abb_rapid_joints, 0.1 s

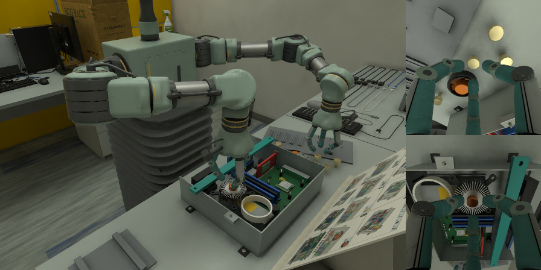R joints 104 28 -101 98 -109 101 67, 500 -112 145, -1 -1 -100, -87 50 0, 32, tips 0 -24 147, 21 12 146, -21 12 147. L joints 95 45 -103 85 -115 96 0, 556 309 63, 0 0 -100, 99 -16 0, 31, tips 0 24 147, 21 -12 147, -20 -12 147. Torso joints 310. Base. Camera 833 -525 587, -62 59 -51, 70 72 -2
T_ROB_R: MoveAbsJ [104.4,27.6,-101.4,98.4,-109.3,101.3,67.3], vmax, fine, tool0;
T_ROB_R: g_MoveTo 31.8;
T_ROB_R: Set_thumb [0.0,-24.1,146.5];
T_ROB_R: Set_index [20.5,12.3,146.3];
T_ROB_R: Set_middle [-20.5,11.8,146.6];
T_ROB_L: MoveAbsJ [94.9,45.4,-103.3,84.8,-114.9,96.2,0.2], vmax, fine, tool0;
T_ROB_L: g_MoveTo 31.1;
T_ROB_L: Set_thumb [0.0,23.5,146.6];
T_ROB_L: Set_index [20.6,-12.2,146.9];
T_ROB_L: Set_middle [-20.0,-11.6,146.7];
Set_torso [309.7];
Set_base [0.0,0.0,0.0];

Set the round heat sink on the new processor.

T_ROB_R: MoveAbsJ [104.2,26.5,-101.1,97.9,-109.6,101.0,68.0], vmax, fine, tool0;
T_ROB_R: g_MoveTo 31.2;
T_ROB_R: Set_thumb [0.0,-23.6,146.7];
T_ROB_R: Set_index [20.4,12.3,146.4];
T_ROB_R: Set_middle [-20.4,11.8,146.6];
T_ROB_L: MoveAbsJ [94.0,45.4,-103.2,85.0,-115.2,95.2,0.7], vmax, fine, tool0;
T_ROB_L: g_MoveTo 31.5;
T_ROB_L: Set_index [20.7,-12.5,146.8];
T_ROB_L: Set_middle [-19.8,-12.0,146.4];
Set_base [0.0,-0.2,0.0];
